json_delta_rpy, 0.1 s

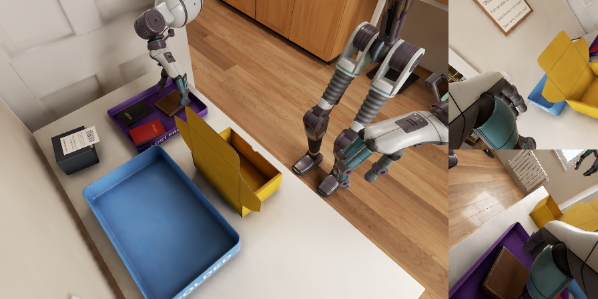R 704 -357 55, 33 7 -94, -13 99 3, 106, tips 21 -5 154, 30 121 155, 6 121 154. L 656 340 300, 34 0 -94, -84 45 -31, 50, tips 22 -23 153, 30 -93 154, 6 -93 154. Base. Camera 1051 423 834, -35 -47 -81, -77 63 -4

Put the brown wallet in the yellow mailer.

{"right": {"position": {"x": 0.6, "y": -0.1, "z": -8.0}}, "left": {"grip": 0.43}}
